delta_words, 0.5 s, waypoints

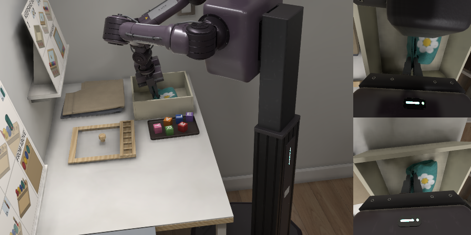R -156 1024 1963, 21 97 -8, 97 -20 13, 7. L -143 1023 1866, 18 97 13, 97 -20 12, 5. Base. Camera 1096, -3 52 85, 100 5 0

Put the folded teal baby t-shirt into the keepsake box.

R left 13 down 22 near 2 tipleft 3 close 2 L left 13 down 23 near 2 tipleft 3 close 5 B500500500
